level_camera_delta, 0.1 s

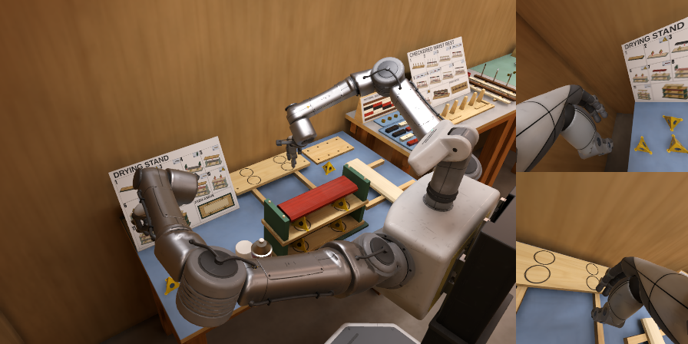R 132 934 1255, 1 100 1, -7 -1 100, 30, tips 15 27 134, 26 74 136, 7 74 135, -11 43 71. L -288 803 750, 0 100 0, 96 0 -30, 39, tips 14 -23 134, 26 -78 135, 7 -79 135, -10 -43 71. Base. Camera 1085, 0 62 78, 100 1 0

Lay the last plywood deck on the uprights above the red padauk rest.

R454536537501472502501t500499500i500500500r500500499 L500500500500500500499t500500500m500500500r500500500 B500500500
